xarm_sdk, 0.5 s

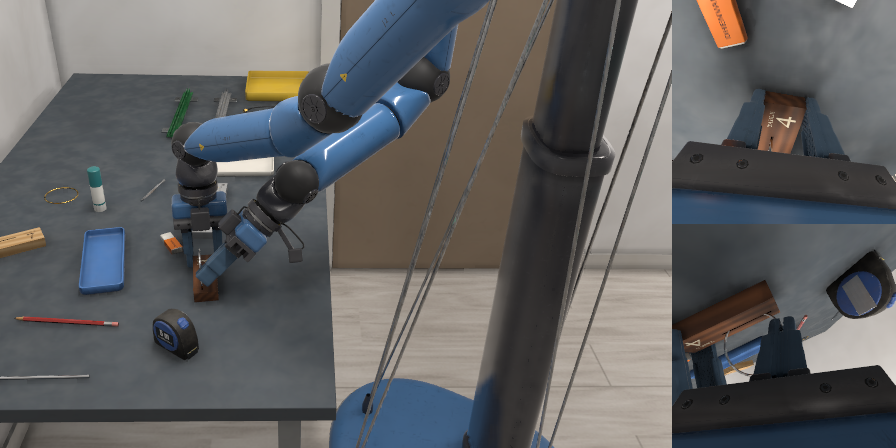R 470 57 832, 68 32 -66, -17 94 28, 3. L 490 -42 800, -2 10 -99, -98 -18 1, 41. Base. Camera 278 1012 1546, -2 -84 -53, -100 1 3
right.set_servo_cartesian([469.6, 56.6, 832.3, 156.7, 44.4, 173.4])
right.set_gripper_position(23)
left.set_servo_cartesian([490.3, -42.1, 799.7, 179.7, 5.9, -79.5])
left.set_gripper_position(371)
base.move(0.0, 0.0, 0.0)

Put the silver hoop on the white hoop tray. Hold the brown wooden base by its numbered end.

right.set_servo_cartesian([459.1, 62.3, 857.1, 156.6, 43.9, 172.9])
right.set_gripper_position(4)
left.set_servo_cartesian([490.4, -42.1, 799.4, 179.7, 5.8, -79.7])
left.set_gripper_position(281)
base.move(-0.1, 0.1, 0.0)
